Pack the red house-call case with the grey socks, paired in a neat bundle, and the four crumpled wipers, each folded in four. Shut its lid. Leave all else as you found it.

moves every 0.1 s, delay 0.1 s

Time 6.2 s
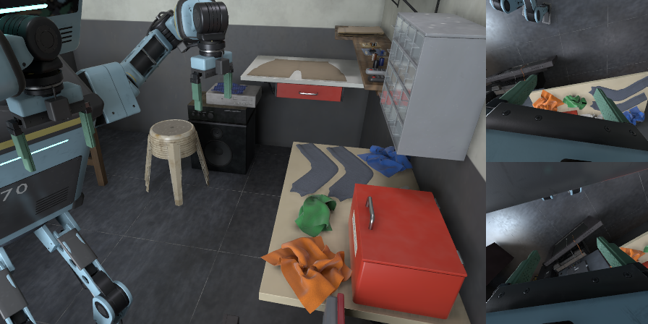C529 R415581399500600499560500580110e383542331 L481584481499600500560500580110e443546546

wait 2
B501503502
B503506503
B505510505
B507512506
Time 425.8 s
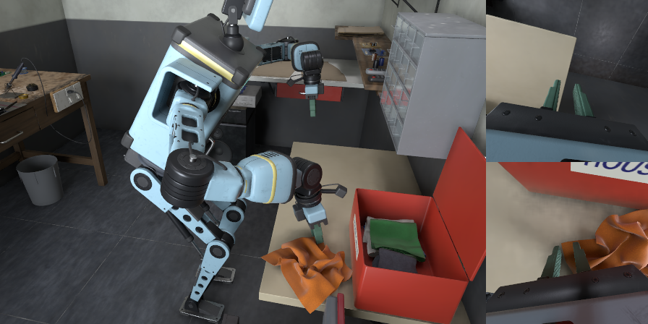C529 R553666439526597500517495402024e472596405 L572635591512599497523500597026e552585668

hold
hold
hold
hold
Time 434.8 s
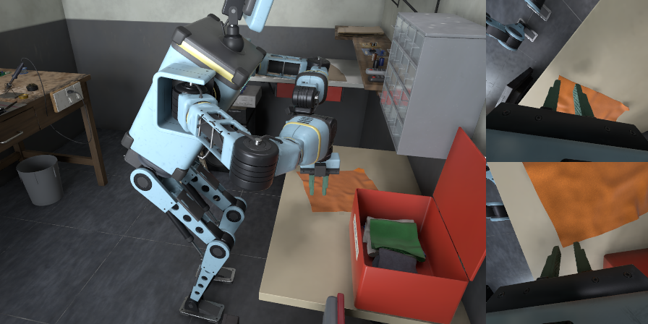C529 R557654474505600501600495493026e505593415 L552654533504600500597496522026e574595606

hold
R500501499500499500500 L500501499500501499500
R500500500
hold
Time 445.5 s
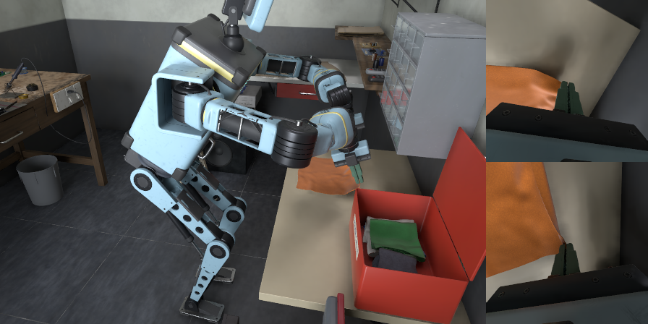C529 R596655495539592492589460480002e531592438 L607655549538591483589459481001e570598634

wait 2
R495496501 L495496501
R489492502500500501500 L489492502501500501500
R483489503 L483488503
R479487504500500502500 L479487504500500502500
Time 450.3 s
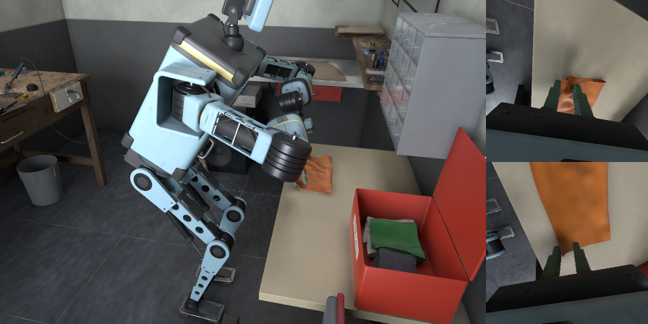C529 R550662505532594494592467478026e526598433 L561662559530594485593467482033e566606642

R496479491506508503500 L498483502499492505500
R497482485507513502500 L502489501498487505500
R499484482507515502500 L505492500498484505500
R500485482507515502500 L505493500498484505500
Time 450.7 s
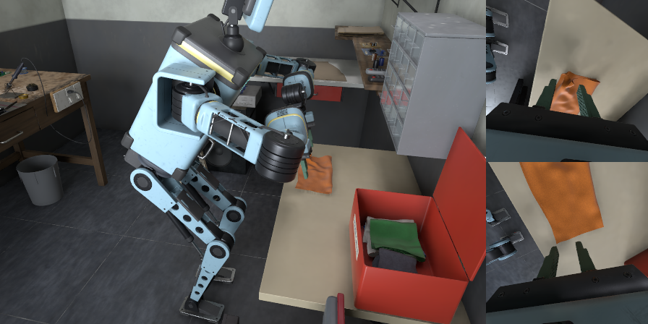C529 R548654500528596498588473460034e520594426 L561656560526596487597474499040e567603642

R500485481507515502500 L505493500498484505500
R499485482507514501500e478490482 L505493500498485505500
R500484482507515501500 L504493500498485505500
R500485482506515502500 L505493500498484505500
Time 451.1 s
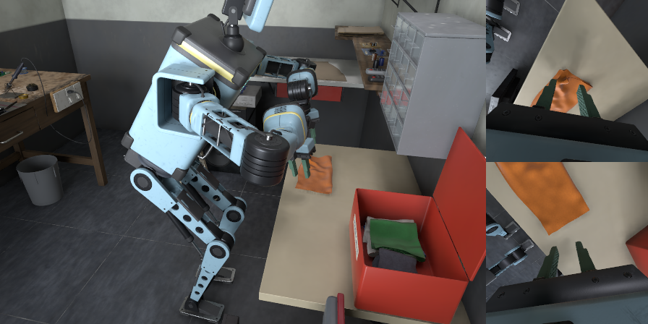C529 R548647492526596502577480439034e510591418 L564653560521597490596481522040e567603641

R500485481507515502500 L505494500498484505500
R500487481507515501500 L505494500497484504500
R499491480506515501500 L504497500498484503500
R499494479506515502500 L504500500498484503500e501498498
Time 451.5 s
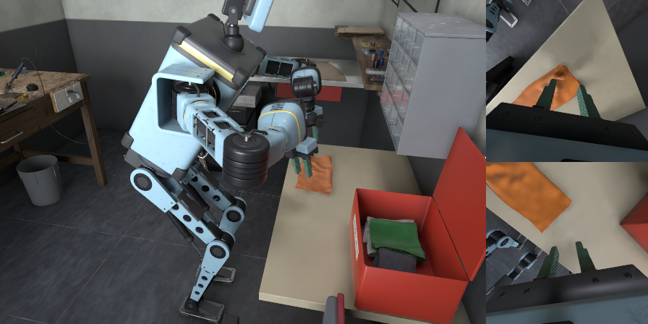C529 R548642484526597506561488422034e500589412 L566651560517598491588488545040e567604641

R499496478506515502500 L505502498498484503500e501500498
R500496478506515502500 L505502499498484502500
R500496479506515502500 L504502499499484502500
R499495479507515502500 L505501499499484503500
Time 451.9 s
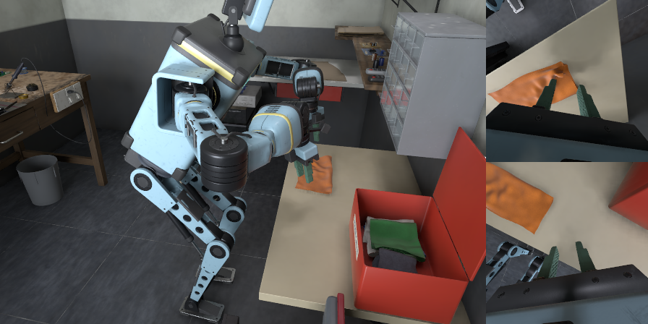C529 R547640474524597509542498409034e489588407 L567652559516599493575493565040e567604640

R499495478507515502500 L505501498498484503500
R499496478506515502500 L504501499498484502500
R500496478506515502500 L504501499498484502500
R500496479506515502500 L504502499498484502500
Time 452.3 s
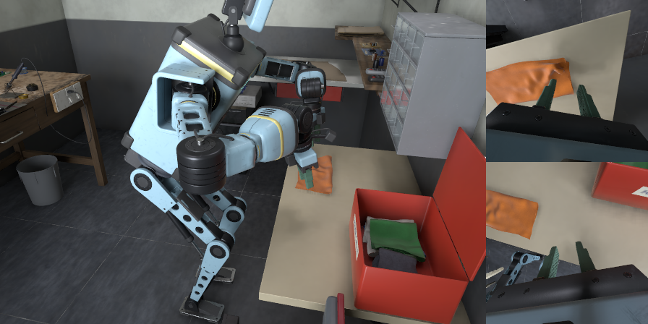C529 R547638465524596513521508403034e478587405 L569652559513599494558497582040e567606639

R500495479506515502500 L504502498498484503500
R500495479506515502500 L505501498498484503500
R500495478506515502500 L505501499499484502500
R499496479506515502500 L504502499499484502500
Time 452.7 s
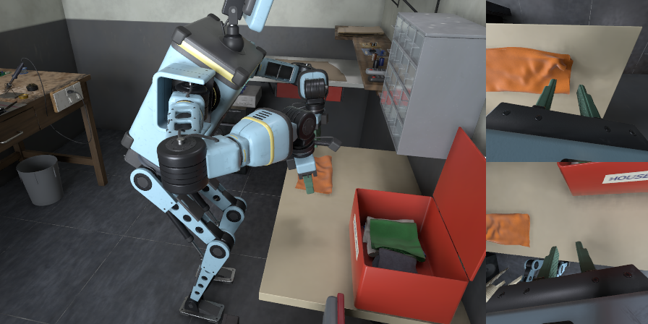C529 R547636456525595517498518402034e469587404 L571653558511599495536501593040e567608638

R499497483505512501500 L503501499499487502500e501499499
R500498488503508501500 L503501499499492501500
R500499494501504500500 L502500500499496500500
hold
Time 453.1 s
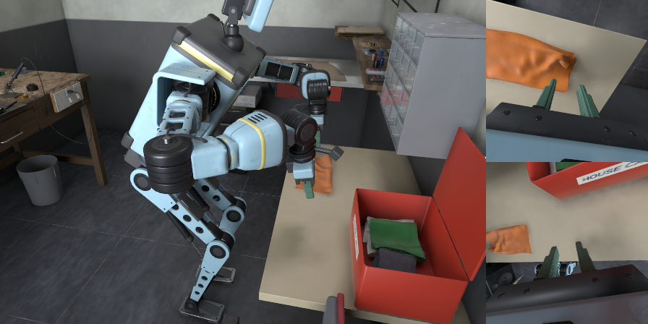C529 R547635450526595518485523404034e465586404 L573653558510599495523503597040e567608638

R500500500500500500500
hold
L500501500
L501504499
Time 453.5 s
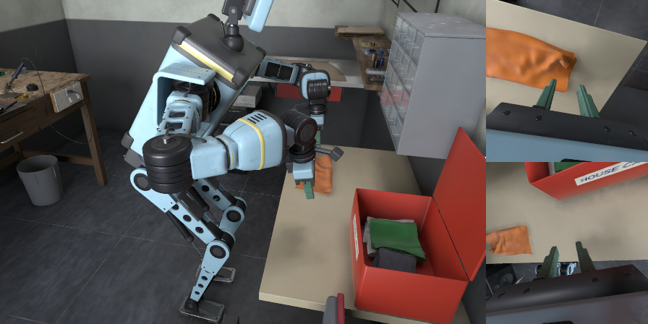C529 R547635450526595519485523404034e465586404 L572653558510599494523503597040e567608638

L502508499
L503512498
L503515497
L503516498
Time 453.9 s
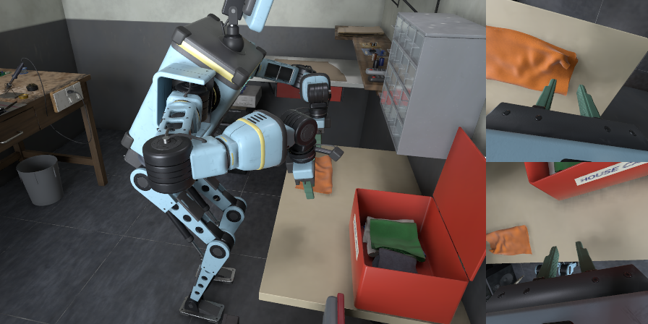C529 R547635450526595518485523404034e465586404 L574658557510599495523503597040e566610637

L503517498
L501517498
L500516499
L500513499
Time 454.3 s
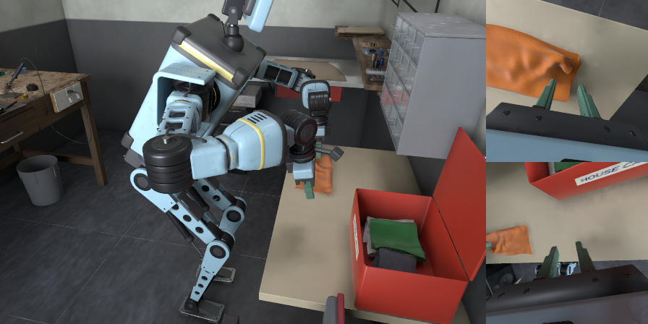C529 R547635450526595518485523404034e465586404 L574665556510599495523503597040e565614637

L500509499
hold
L500502500
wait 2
L500502500500500501460
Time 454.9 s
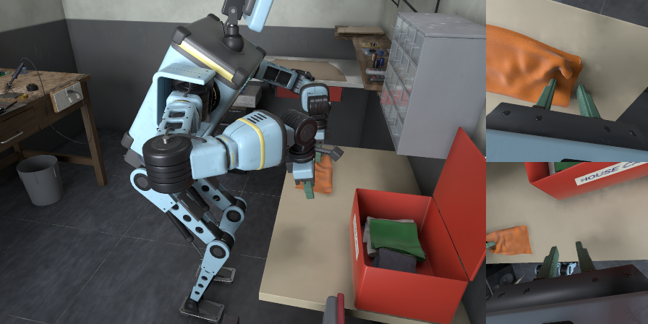C529 R546635450526595518485523404034e465586404 L574667556510599494523503597040e565615636

hold
L500502500500500500500
hold
hold
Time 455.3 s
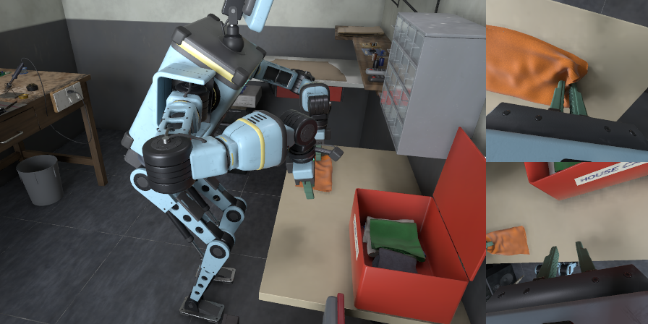C529 R546635450526595518485523404034e465586404 L574667556510599494523504597004e565615636

hold
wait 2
L499497498
L498491495
L498484491500500499500
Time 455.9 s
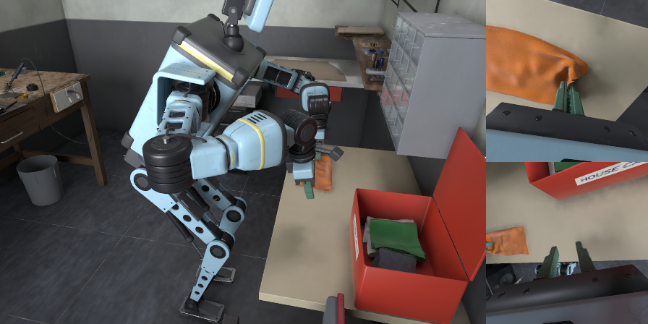C529 R547635450526595518485523404034e465586404 L574666555510599494523503597003e565615635

L497479488500500498500
L496479485502500498500e510489481
L496482482504500499500
L496484481505500499500
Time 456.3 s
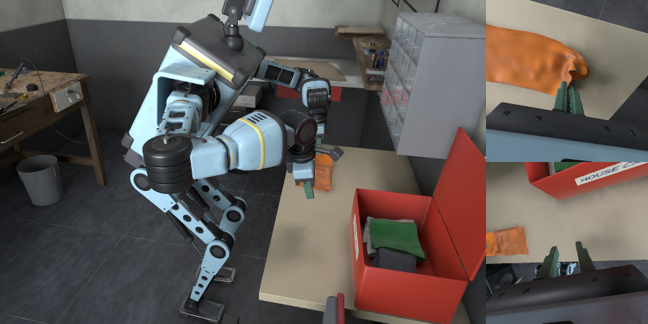C529 R546635450526595518485523404034e465586404 L572657549512599497523500597003e569611627

L496485480505500499500
L495488480505499499500e508485469
L495490478506499499500e508479466
R500500500 L495492477506500499500e507476466
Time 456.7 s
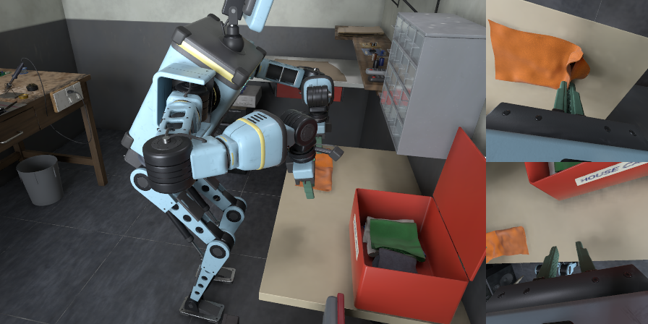C529 R547635450526595518485523404034e465586404 L570652540514599505522492597003e573605613

L494494476506500499500e505476466
L494496476505499499500e502478464
L495498477505499498500e500479466
L495501477506500498500e497486466
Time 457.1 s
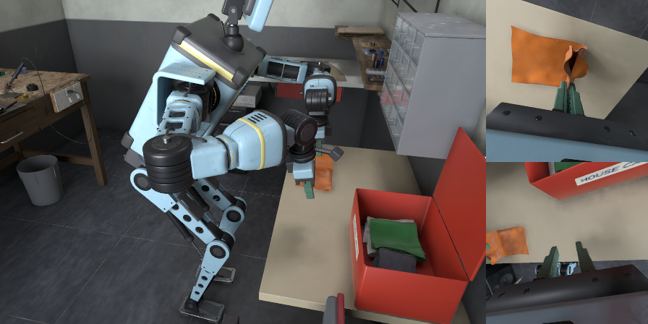C529 R547635450526595518485523404034e465586404 L568650530516598513521483596003e574595598

L495504478506500499500
L495504482505500499500
L497503488e496495482
L499501494501500499500e498493491
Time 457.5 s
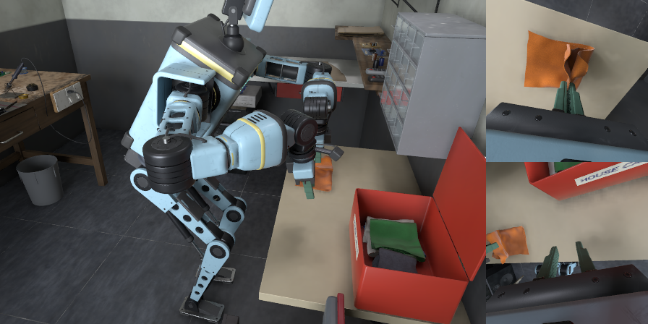C529 R547635450526595518485523404034e465586404 L566651522517596520520476595003e571593587

L500500498
hold
hold
L500500500
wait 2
L499502497502500500500
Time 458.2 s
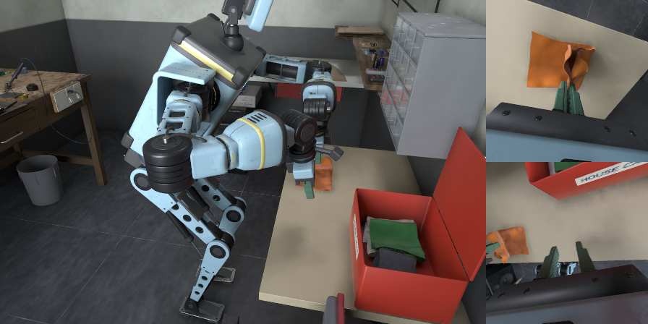C529 R547635450526595518485523404034e465586404 L566651521518596520520476595003e571592586

L498505493503500500500
L497507488504500499500
L497509486505501498500
L497511486506501498500
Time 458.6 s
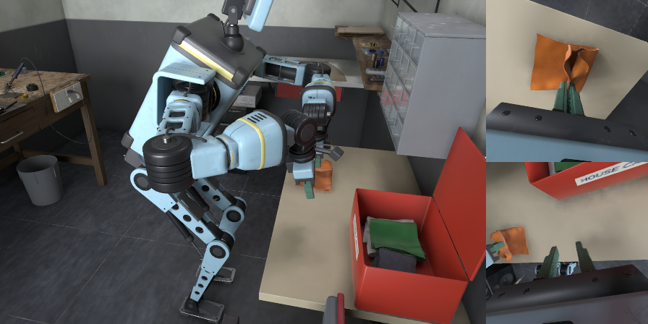C529 R547635450526595518485523404034e465586404 L565654517519595526520470593003e568594578

L497513487505501499500
L497514488504501499500
L497514490504501499500
L498511492504500499500
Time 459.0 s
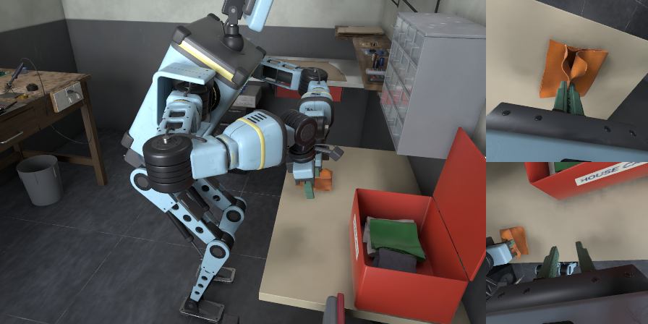C529 R547635450526595518485523404034e465586404 L564660512521592533521463591003e564597570

L499508494502500499500
hold
L500501499
L500500500
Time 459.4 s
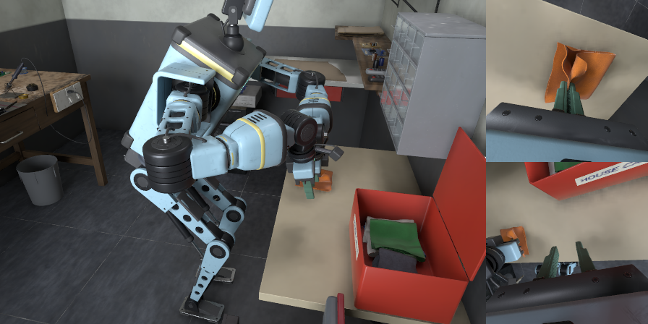C529 R547635450526595518485523404034e465586404 L563662510522592534521462590003e562598567

hold
L500500500501500500523
L500500499500500500500
L499499497
L498499496499500500500
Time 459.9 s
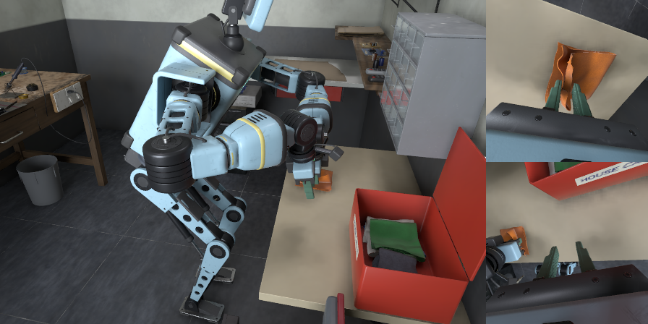C529 R547635450526595518485523404034e465586404 L563662510522592534521462590026e562598567

L498499496
L499499498499500501500
hold
L500500500
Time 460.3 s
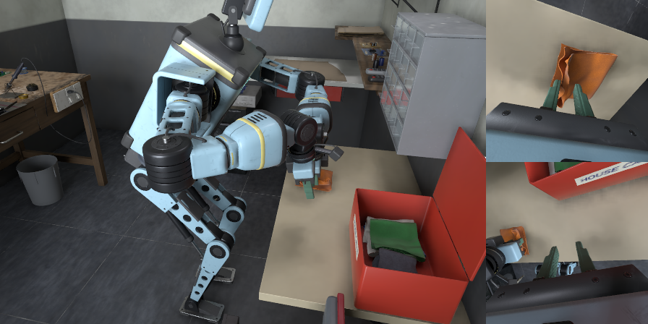C529 R547635450526595518485523404034e465586404 L563662509521592533521463591026e561598566

hold
L500500499
L500500497498501500500
L499500493496501501500
L498499489494501502500
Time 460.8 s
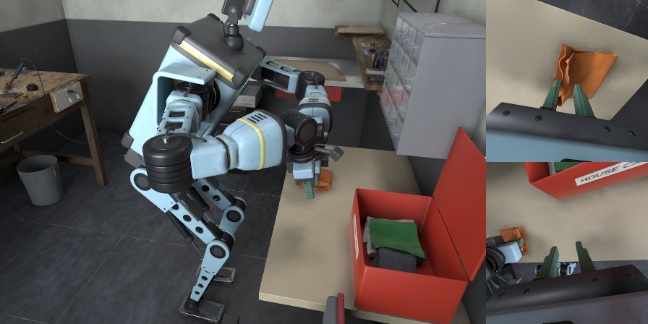C529 R547635450526595518485523404034e465586404 L563662508521593531522465591026e562598566

L498499486492501502500e501498500
L498499485492501502500
L498498485492501502500
L497496484491501502500
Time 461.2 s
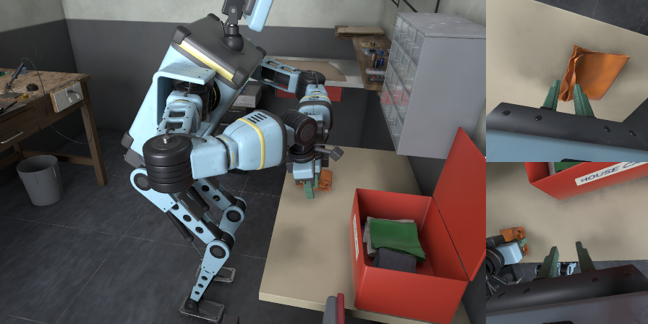C529 R547635450526595518485523404034e465586404 L562661502518596520524475594026e562598567

L498493485491501502500
L499486489493500502500
L499481495495500502500
L500479502496499501500
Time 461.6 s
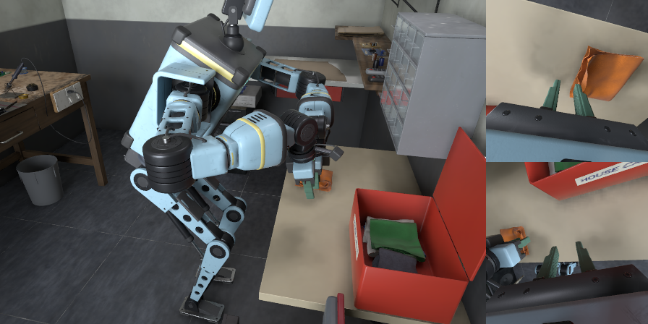C529 R547635450526595518485523404034e465586404 L561657496515598509525487596026e563596568

L502480508
L503482512499500500500
L503483513499500501500e509489515
L502487512
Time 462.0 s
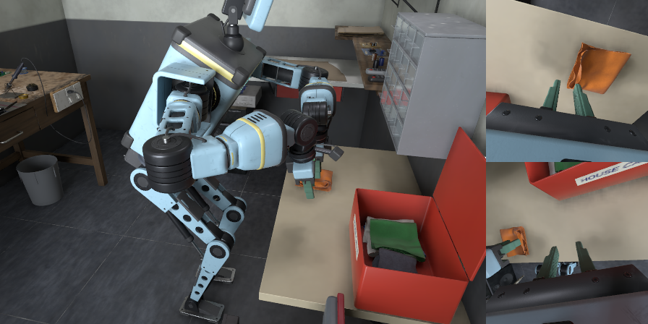C529 R547635450526595519485523404034e465586404 L562649500515599506525490596026e566592574

L502491508
L501496504500500500500
hold
L500500500
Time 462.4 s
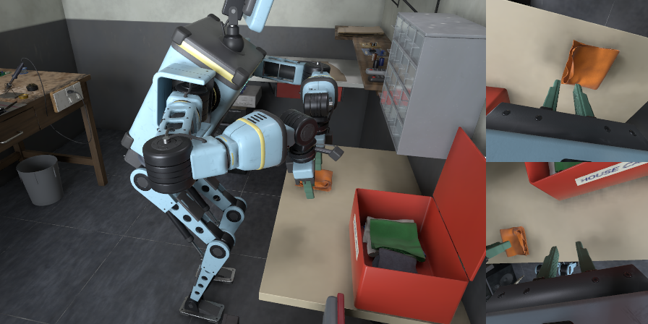C529 R547635450526595518485523404034e465586404 L562645503514599506524491597026e568591576

hold
R500500501 L500499502500500500540
R502500508 L501496510499500500540
R504501516499501501500e515498500 L502493521499500500540
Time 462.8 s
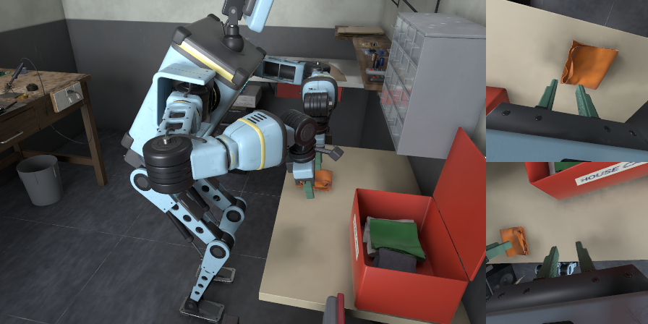C529 R547635451526595519485523404034e466586404 L562644505514599505524492597050e569591578

R506502525498501501500 L503489533498500500540
R507501531498501501500 L503485541498499501500
R508502533498501501500 L504484545498499501500
R508502533498501501500 L504484545498500501500e508493547
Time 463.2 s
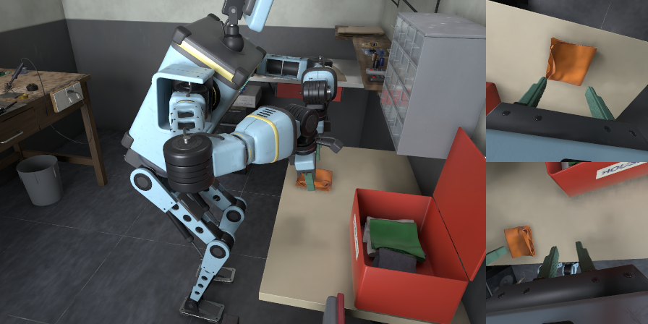C529 R550635463525596515483520404034e478587405 L564639521513599502524495597089e574589595

R508502533498501501500 L503488546498500501500e505494549
R508502533498501501500 L503492547e502497549
R508502533497501501500 L503495548500499502500e499500550
R508502533497501501500 L503496548500499502500e495500549
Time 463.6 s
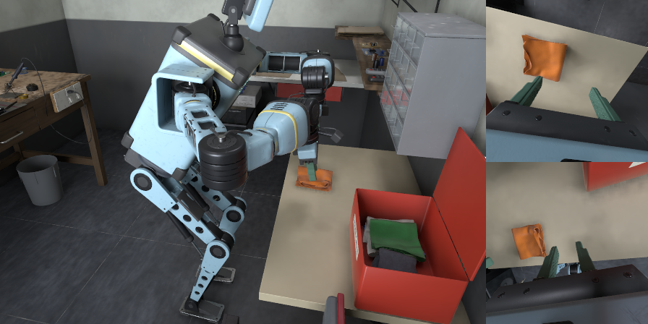C529 R554636478524597511481516403034e495587410 L565635541512599500523498597090e575588617

R508502533498501501500 L503497548500499502500e492500552
R507504532498501502500 L503498547499500502500e488500551
R507507532497501502500e537500523 L503497547
R508507532497501501500e536499527 L503497548500499501500
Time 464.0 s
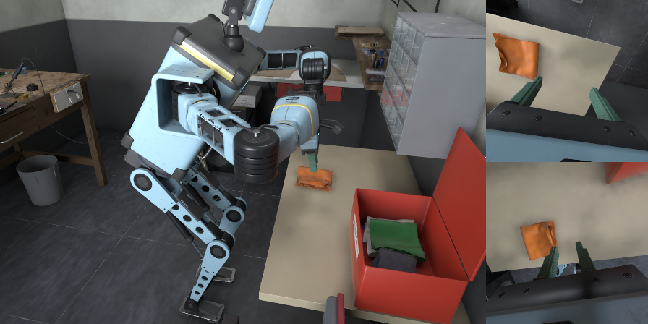C529 R557638492522597507479512403034e512588419 L567633562510600498523500597090e570588639

R508508532497501501500e534502528 L501499549500499502500
R508509531497501501500e531504529 L498500548
R507509532497501501500e530503531 L496501548501500502500
R507508532497501501500 L495501546501500502500
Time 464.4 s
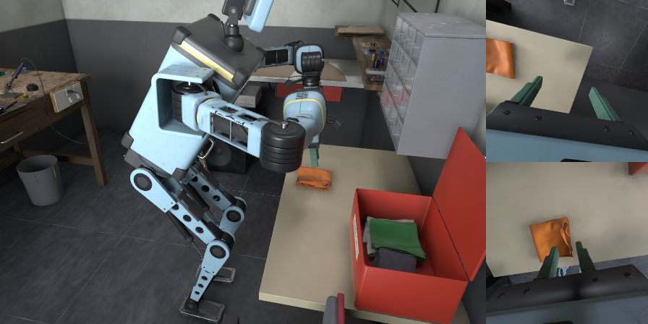C529 R561642505520598502477507403034e526589431 L567633583507600498522500597090e558587660

R508509532497502501500 L495502537501500502500
R508509531497502501500 L497501526
R507512529496501501500 L499501513501500501500
R507515528496501501500 L500500504
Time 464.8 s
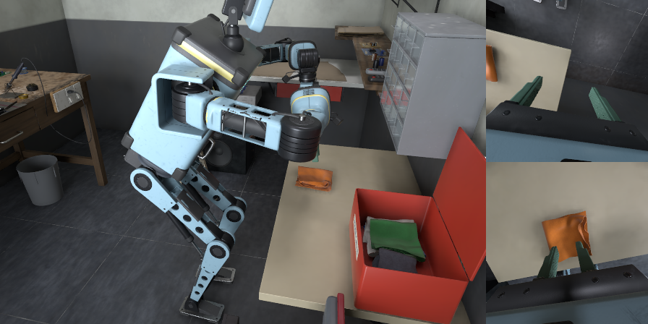C529 R564646519518598496475501403034e536591446 L565634595505600499522500597090e549587671

R507519526496502501500
R506521523496503501500
R504518517496502501500
R503512512497502500500
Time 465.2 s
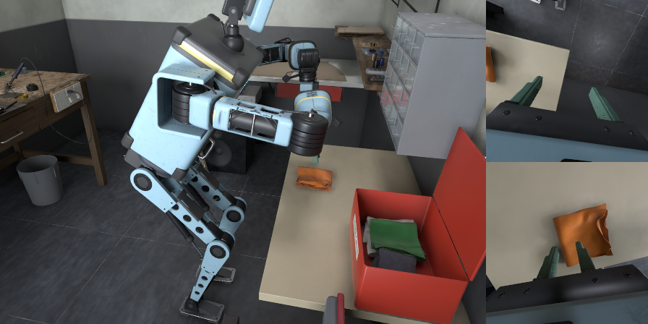C529 R567654529516598489472494404034e542595459 L565634595505600499522500597090e549587671

R501506506499501500500
hold
hold
hold
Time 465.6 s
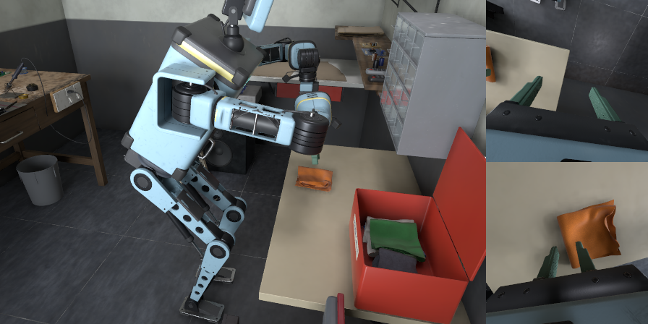C529 R567656530516598488471493405034e543596462 L565633595505600499522500597090e549587671

hold
R500504500500499500500
R500509500
R500513501500498500500
R500516501500497500500e500503502
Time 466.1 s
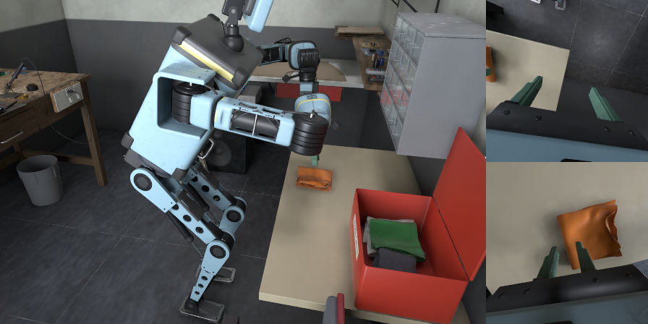C529 R567658530516598489472493404034e543598462 L565633595505600499522500597090e549587671

R500517499e499505500
R500516497
R499514497
R499509499
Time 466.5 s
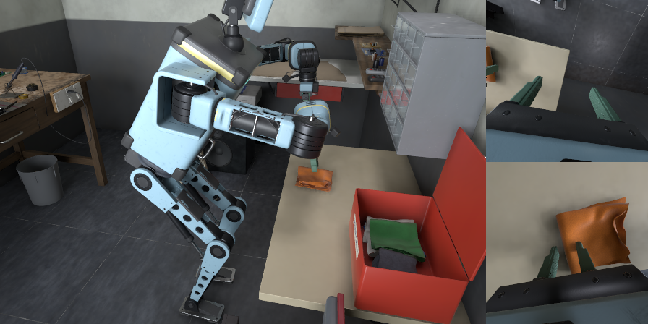C529 R567665529516598489474493404034e542600462 L565634595505600499522500597090e549587671

R500504500
hold
hold
R500503500500499500466
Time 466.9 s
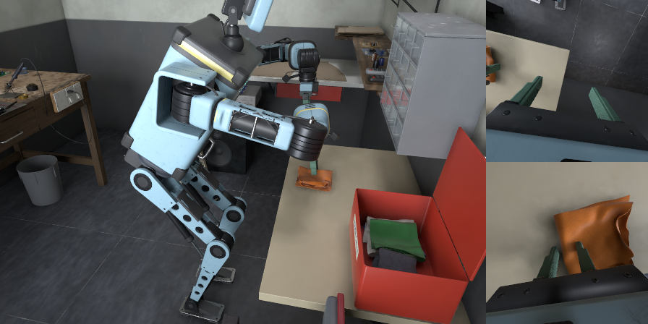C529 R567666529516598489474493404034e542601462 L565633595505600499522500597090e549587671

hold
hold
hold
hold
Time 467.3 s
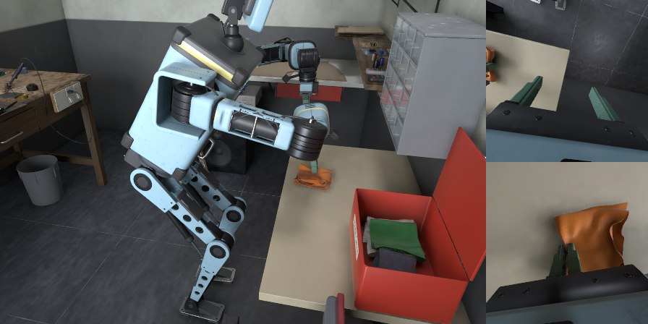C529 R567666530517598489475493403004e542600462 L565634595505600499522500597090e549587671

R499504499
hold
hold
R499497497
R499488495501500500500
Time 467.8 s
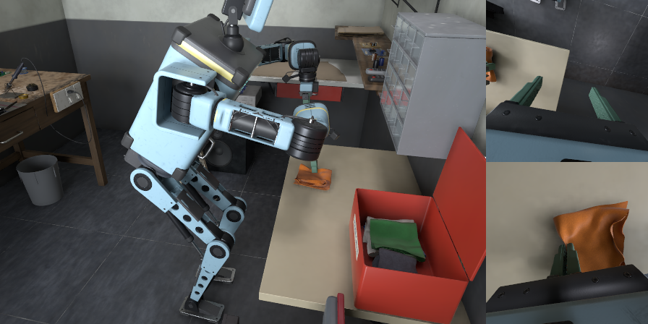C529 R567665529517598489475493403003e542600461 L565634595505600499522500597090e549587671

R500479494502499500500
R500472492
R499470489501499500500
R499471487502499499500
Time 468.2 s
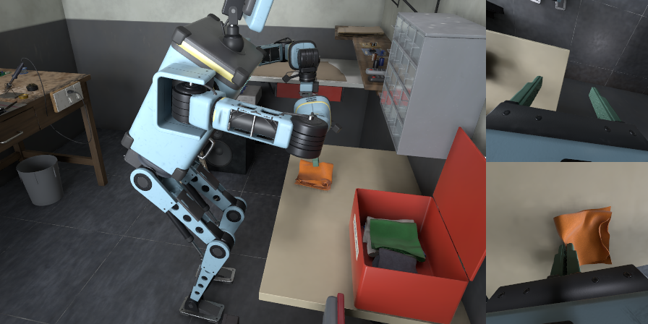C529 R567655526517598491476495403003e541595456 L565633595505600499522500597090e549587671

R500472485502499499500
R499472483501499499500
R499472484501499499500e492482481
R500474485502499499500e491483482
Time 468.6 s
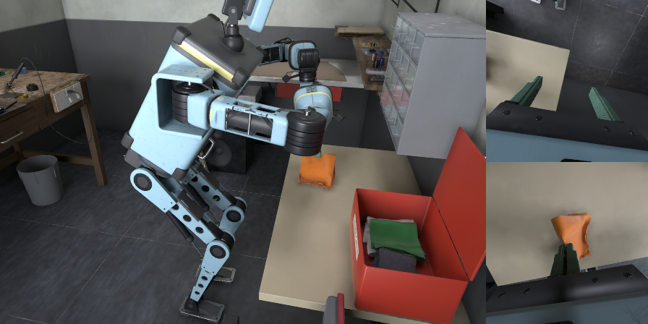C529 R566643519519598494478498402003e537588448 L565634595505600499522500597090e549587671

R500479488
R500485491501500500500
R500493496
hold
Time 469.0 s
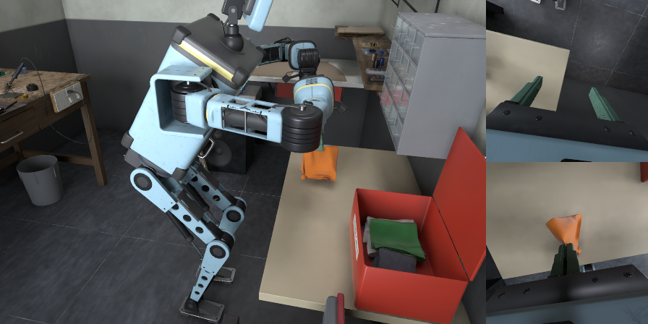C529 R566636515520598496478500402003e535584443 L565634595505600499522500597090e549587671

hold
hold
hold
hold
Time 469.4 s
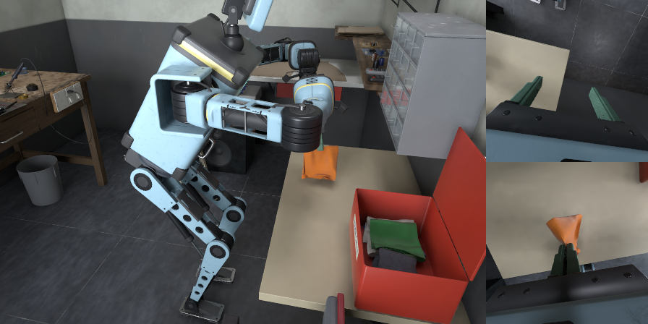C529 R566636515520598496478500402003e535584443 L565634595505600499522500597090e549587671

hold
hold
hold
hold
